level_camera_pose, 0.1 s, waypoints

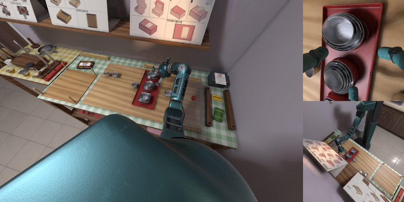R 51 558 546, -35 88 31, 67 47 -58, 92, tips 0 -55 152, 46 27 152, -47 27 152. Base. Head 49 59. Camera 651, 0 85 52, 100 0 0
R513640386465588531567547442092t500500500i500500500m500500500 B500500500 E500500

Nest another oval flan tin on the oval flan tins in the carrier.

R520641376468589532562545436092m501499500 E499500
